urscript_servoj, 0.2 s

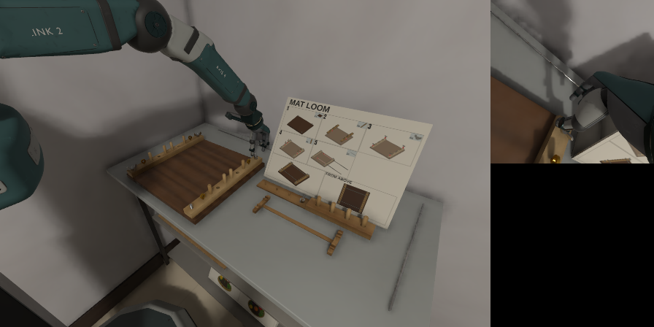R joints -3 82 55 14 0, 751 51 55, -14 -1 -99, 99 5 -14, 31, tips 17 13 124, 15 76 126, 6 44 74. Torso joints 797. Base. Camera 194 -486 526, 55 61 -57, 73 -69 -4
servoj([-0.0510, 1.4278, 0.9664, 0.2456, 0.0011])
rq_move(172)
set_thumb([0.017, 0.013, 0.124])
set_index([0.015, 0.076, 0.126])
set_middle([0.006, 0.044, 0.074])
set_torso([0.797])
set_base([0.000, 0.000, 0.0000])

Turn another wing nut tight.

servoj([-0.0371, 1.4626, 0.8907, 0.2792, 0.0020])
rq_move(218)
set_thumb([0.017, 0.020, 0.124])
set_index([0.015, 0.075, 0.125])
set_base([0.000, 0.000, -0.0002])
